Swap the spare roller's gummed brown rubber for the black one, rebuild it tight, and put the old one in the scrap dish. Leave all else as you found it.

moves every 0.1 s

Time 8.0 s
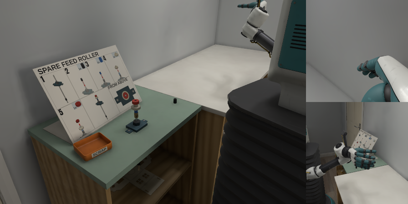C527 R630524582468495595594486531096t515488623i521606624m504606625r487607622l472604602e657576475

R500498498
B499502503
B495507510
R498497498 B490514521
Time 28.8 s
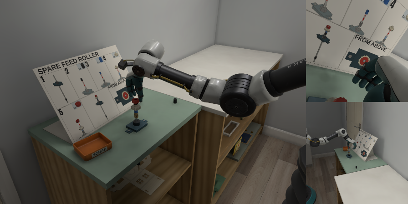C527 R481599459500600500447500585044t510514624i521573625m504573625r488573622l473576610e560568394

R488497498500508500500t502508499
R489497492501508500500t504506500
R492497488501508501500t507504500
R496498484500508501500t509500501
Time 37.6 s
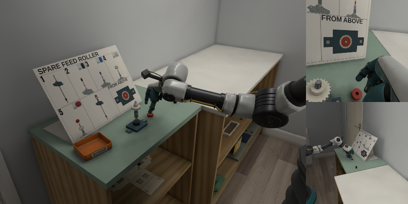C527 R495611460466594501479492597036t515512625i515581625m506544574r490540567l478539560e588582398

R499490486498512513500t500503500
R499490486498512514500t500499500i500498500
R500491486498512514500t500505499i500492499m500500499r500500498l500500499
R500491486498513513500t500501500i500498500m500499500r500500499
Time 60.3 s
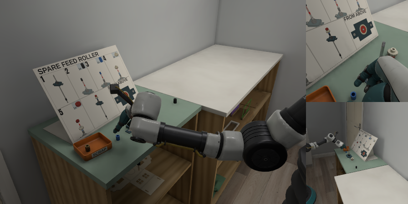C527 R471611423441580513520499598017t515525625i515569625m506543574r490540566l478539559e566588362

R543501535501508503500
R541501536502508502500
R541501536502508502500
R540501538501508503500
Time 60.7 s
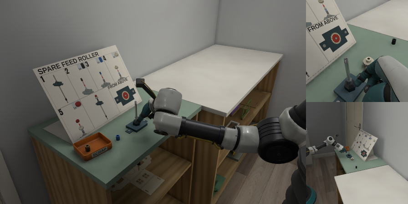C527 R489612439440577521531498595017t515525625i515569625m506543574r490540566l478539559e581592373

R539502539501508503500
R539503539501508502500
R537503539501508502500
R536503541501508503500
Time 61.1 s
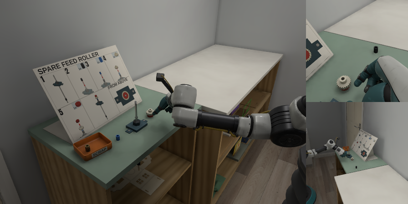C527 R506614457440575529542499591017t515525625i515569625m506543574r490540566l478539559e596590387

R535504541501508503500
R535505542501508502500
R534505542501508502500
R534505543501508502500
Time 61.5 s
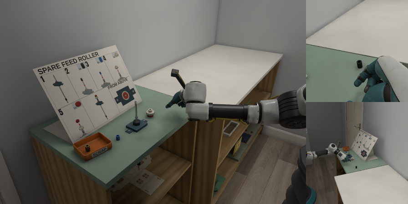C527 R521617476441572537553499585017t515525625i515569625m506543574r490540566l478539559e607584399

R533505542502508502500
R531504540502508502500
R527503534501507502500
R520501525501505502500
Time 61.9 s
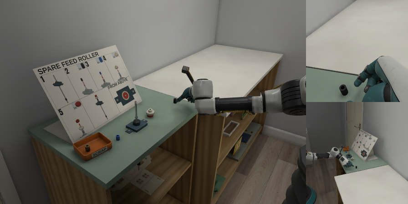C527 R534619493443569544561500579017t515525625i515569625m506543574r490540566l478539559e612577407

R512501514
R505499505500501500500
R501498500
hold
hold
